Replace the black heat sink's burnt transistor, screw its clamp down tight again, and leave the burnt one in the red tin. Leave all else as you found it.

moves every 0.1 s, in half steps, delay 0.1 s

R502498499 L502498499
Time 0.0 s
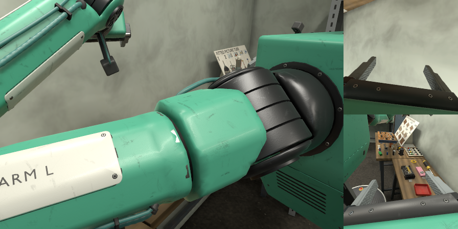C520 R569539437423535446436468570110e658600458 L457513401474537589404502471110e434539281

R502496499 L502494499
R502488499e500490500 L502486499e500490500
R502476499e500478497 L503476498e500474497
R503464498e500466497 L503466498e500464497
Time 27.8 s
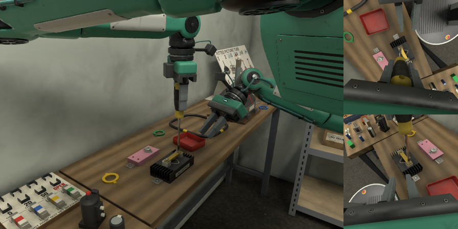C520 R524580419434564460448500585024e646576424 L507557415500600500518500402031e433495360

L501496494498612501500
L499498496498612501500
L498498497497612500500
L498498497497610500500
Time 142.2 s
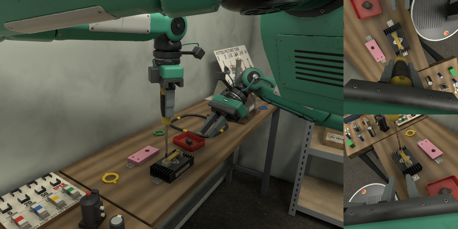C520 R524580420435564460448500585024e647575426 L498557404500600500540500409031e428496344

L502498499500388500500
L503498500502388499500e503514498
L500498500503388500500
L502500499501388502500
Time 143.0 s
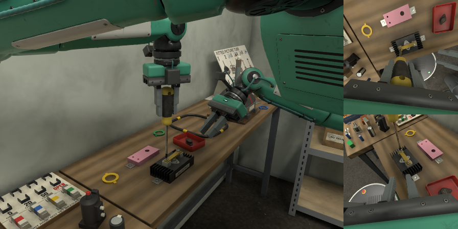C520 R524580420435564460448500585024e647575426 L498557404500600499587501549031e429503343

L500500497503388500500
L502498499501388502500e502512499
L503500498500392500500
L502510499500418500500
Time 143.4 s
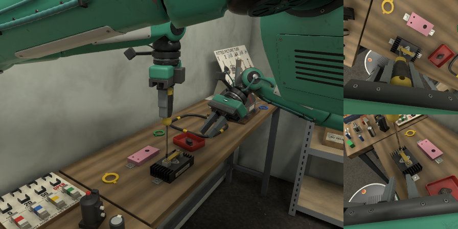C520 R524580420435564460448500585024e647575426 L497557404500600500522500597031e430506341

L500520497501448502500
L500514497501476502500
L502514499
L500514500500498500500
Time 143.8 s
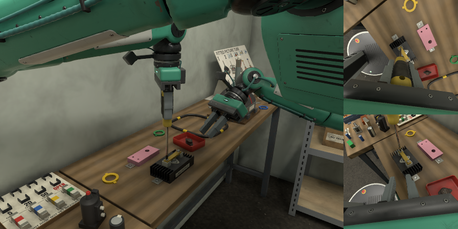C520 R524580419434564460448500585024e647575426 L498559404500600500479500598031e430509341

hold
hold
L502514499500546500500
L500514500500590500500e496486501
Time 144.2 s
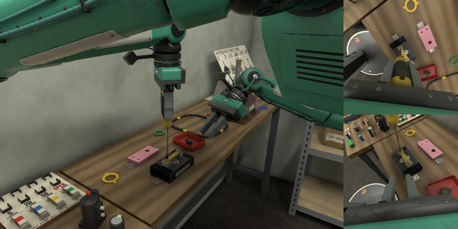C520 R524580420435564460448500585024e647575426 L498559404500600499478500598031e430509341

L500514500499608498500
L500514500499610498500
L502514499500612500500
L502514499500610500500
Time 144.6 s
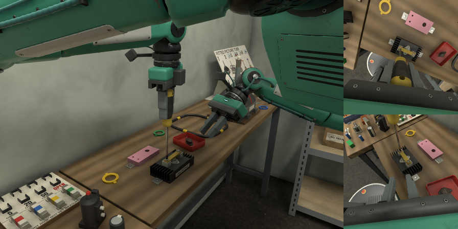C520 R524580420435564460448500585024e647575426 L498559404500600500547500588031e429505342

L502514499499610498500e498484504
L502514499497610500500e498484507
L502512499500612500500e499486506
L502512499500612500500e497486502
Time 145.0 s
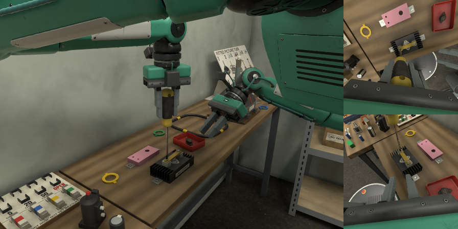C520 R524580420435564460448500585024e647575426 L498559404500600500596500527031e429501343

L500512497500612500500
L500512497500612500500
L500512497498610501500
L502512499498612501500
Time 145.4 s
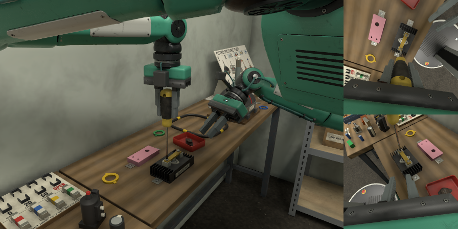C520 R524580420435564460448500585024e647575426 L498559404500600500587500450031e428498343

L500512497500612500500
L499512498500612500500e501488504
L499512498500604500500e497482502
L499512498500590500500
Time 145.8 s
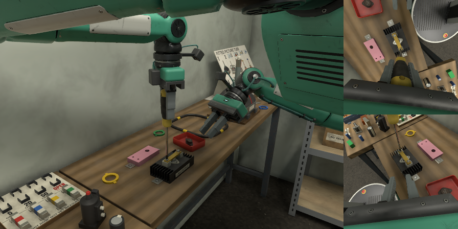C520 R524580420435564460448500585024e647575426 L498559404500600499526499403031e428495344

L499512498501562502500
L499512498501536502500
L499512498501524502500
L499512498501520502500
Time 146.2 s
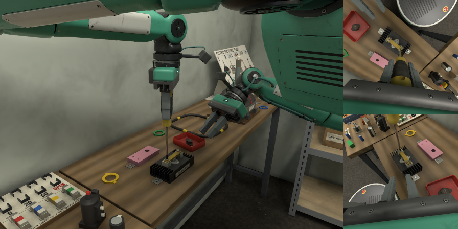C520 R524580420435564460448500585024e647575426 L498559404500600499482499402031e428493345

L499512498501520502500
L499512498501520502500
L499512498501518502500
L499512498501514502500
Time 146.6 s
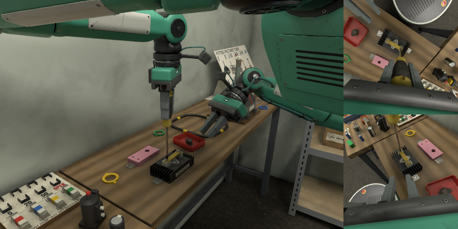C520 R524580420435564460448500585024e647575426 L498559404500600499472499404031e428492345

L500512500501514502500
L500512500501514502500
L499512498501514502500
L499512498503514500500
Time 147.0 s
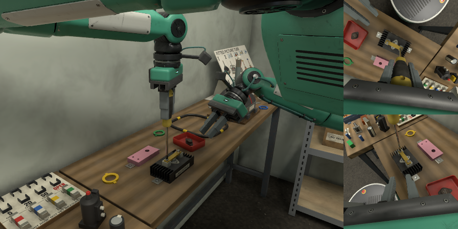C520 R524580420435564460448500585024e647575426 L499559404500600499467499406031e428492345

L499512498501514502500
L500512500501516502500
L500512500501516502500
L499512498501516502500
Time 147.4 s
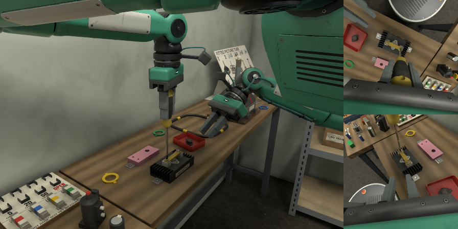C520 R524580420435564460448500585024e647575426 L498559404500600499461499408031e428492345

L499512498503516500500
L499512498503516500500
L500512500501518502500
L500512500501518502500
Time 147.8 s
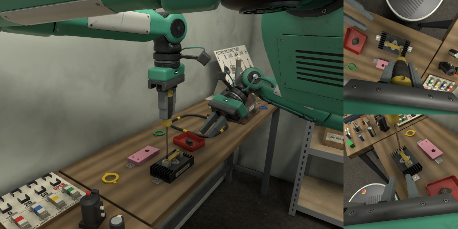C520 R524580420435564460448500585024e647575426 L498559404500600499455500411031e428492345

L500512500501516502500
L499512498501516502500
L499512498503516500500
L499512498503516500500
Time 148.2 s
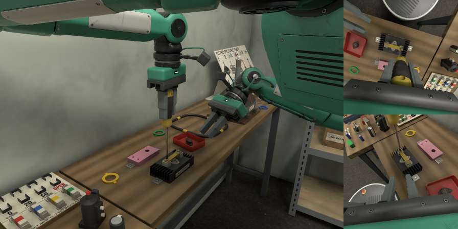C520 R524580420435564460448500585024e647575426 L498559404500600499448499414031e428492345

L499512498501516502500
L500512500501518502500
L500512500501518502500
L499512498501516502500
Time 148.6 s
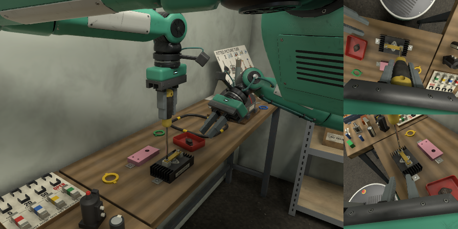C520 R524580420435564460448500585024e647575426 L498559404500600499442499418031e428491345

L499512498503516500500
L499512498503516500500
L500512500501516502500
L500512500
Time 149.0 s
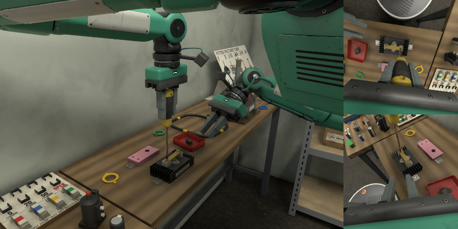C520 R524580420435564460448500585024e647575426 L498559403500600499437500423031e428491345

L500512500501510502500
L499512498501510502500
L499512498503510500500
L499512498503510500500
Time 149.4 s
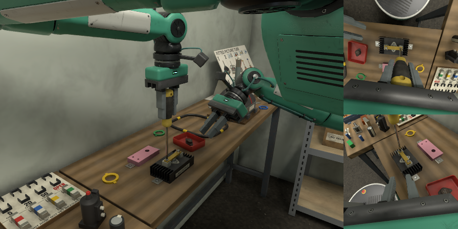C520 R524580420435564460448500585024e647575426 L498559404500600499434499425031e428491345

L500512500501512502500
L500512500501516502500
L500512500501516502500
L499512498501516502500
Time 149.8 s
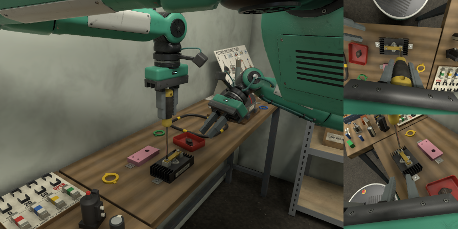C520 R524580420435564460448500585024e647575426 L498559404500600499431499428031e428491345

L499512498501514502500
L499512498503514500500
hold
L500512500501510502500
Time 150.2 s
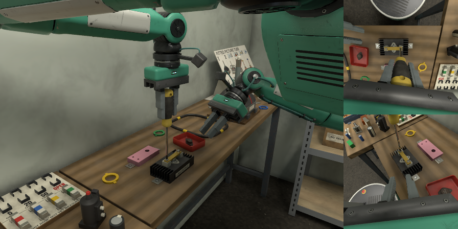C520 R524580420435564460448500585024e647575426 L498559403500600499427500432031e428491345

L500512500501510502500
L500512500501512502500
L499512498501514502500
L499512498501514502500
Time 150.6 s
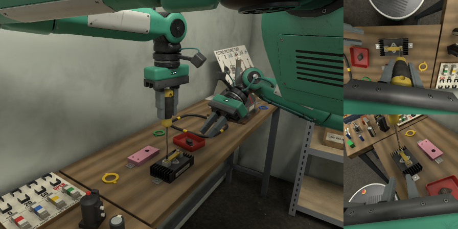C520 R524580420435564460448500585024e647575426 L498559404500600499425500434031e428491345

L499512498501514502500
L500498500500500500500
hold
hold
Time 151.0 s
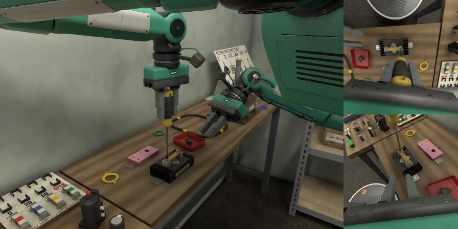C520 R524580420435564460448500585024e647575426 L498559404501600499424500436031e428491345

hold
hold
L502498499502490503500
L502498499504480502500
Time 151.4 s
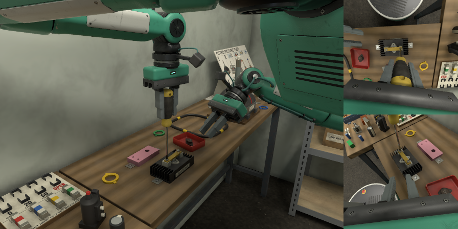C520 R524580420435564460448500585024e647575426 L498559404501600499424500435031e428491345

L502494499504484502500
L502488499
L500482500
L503482500498498501500
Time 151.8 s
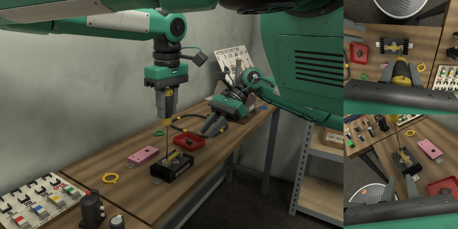C520 R524580420435564460448500585024e647575426 L498558403500600501431500428031e428491344

L506488505498484501500
L512494513500470500500
L520498525502464499500
L528500532503464500500
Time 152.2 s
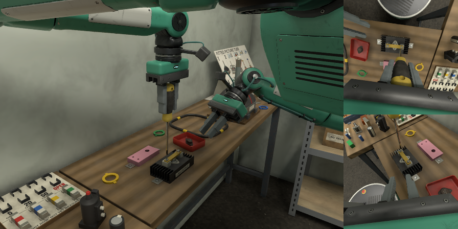C520 R524580420435564460448500585024e647575426 L499555405499600500439500421031e428490347

L530500535501464502500
L529498536500462500500
L523498528502462499500e514504537
L516498518503460500500e512504526
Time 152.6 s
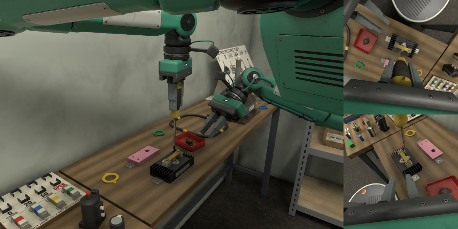C520 R524580420435564460448500585024e647575426 L505555412499600500463500407031e431492357

L508498507503440500500e505506511
L504498502502416499500e502508503
L500498500502406499500
L500498500500404500500
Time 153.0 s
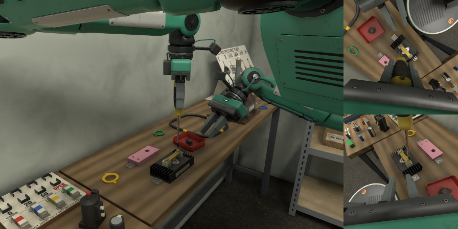C520 R524580420435564460448500585024e647575426 L507555415500600501508501400031e432493360

L502498499500404500500
L502500499503404500500
L502498499503404500500
L502498499502404499500e502508499
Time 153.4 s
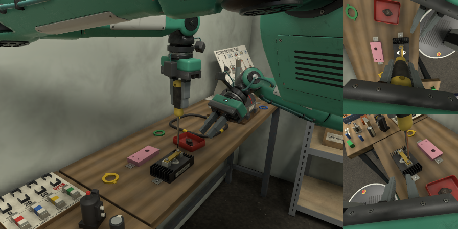C520 R524580420435564460448500585024e647575426 L506555415499600500571501430031e433497359

L502498499502404499500
L500498500503404500500
L500498500501404502500
L502498499500410500500
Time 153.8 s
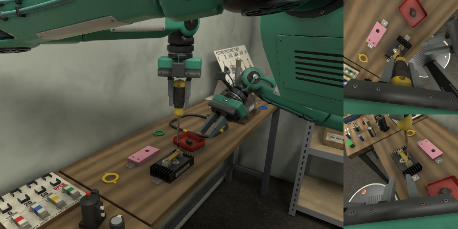C520 R524580420435564460448500585024e647575426 L506555415500600501600500494031e433499359

L502498499502442499500
hold
hold
hold
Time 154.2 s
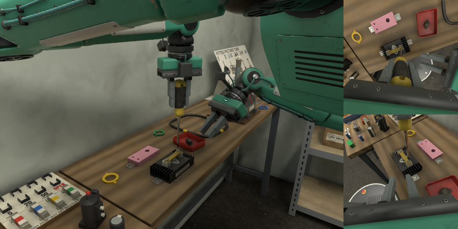C520 R524580420435564460448500585024e647575426 L506555415500600500593500536031e433502358

L503506498
L503512498498500501500
L503516498
L502514499500506500500
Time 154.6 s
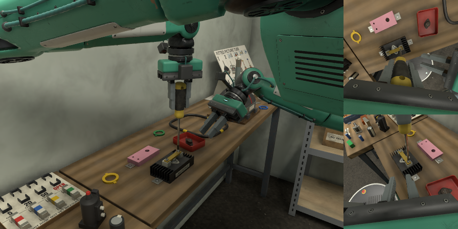C520 R524580420435564460448500585024e647575426 L506557415499600500593501536031e434503358

L500508497500540500500e497490500
L502508499500576500500
L502508499497596500500
L502508499497598500500
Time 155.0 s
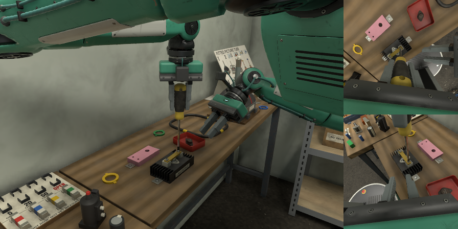C520 R524580420435564460448500585024e647575426 L507558415500600500600500500031e433501359

L502508499498598501500
L500508497500600500500
L500508497500600500500e498484501
L500508497500600500500e501482504
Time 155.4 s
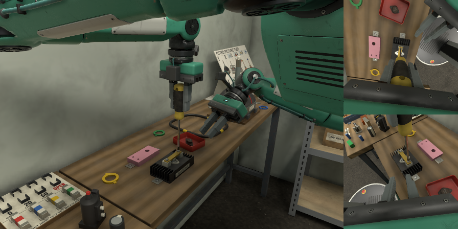C520 R524580420435564460448500585024e647575426 L507558415500600500574500433031e433499360

L500508497498598501500
L500508497498598501500
L500508497500600500500
L500506497500590500500
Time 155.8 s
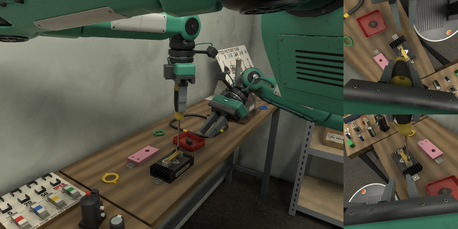C520 R524580420435564460448500585024e647575426 L507558415500600500511500401031e433495360

L499498498500544500500
L500490500500488500500
L500488500503442500500e499496498
L502492499503414500500
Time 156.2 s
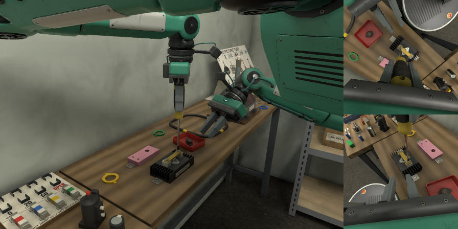C520 R524580420435564460448500585024e647575426 L507557415500600500494500400031e433493360

L502496499501402502500
L503498500501400502500
L501498502503400500500
L500498500502398499500e503512498
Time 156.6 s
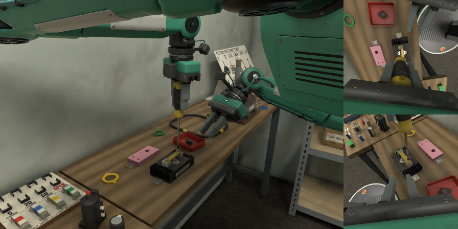C520 R524580420435564460448500585024e647575426 L507557415499600500561500421031e433495360

L500500497502398499500
L502498499503400500500
L502498499501400502500
L500498500501398502500e503514500
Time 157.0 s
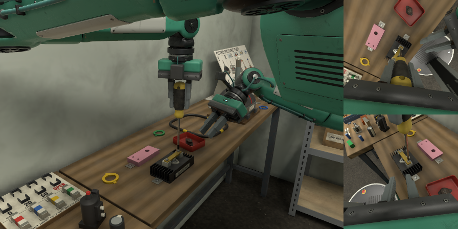C520 R524580420435564460448500585024e647575426 L507557415500600500599500484031e433499359

L500500500503398500500
L500500497503400500500
L500498497502400499500e501514494
L500498497502400499500
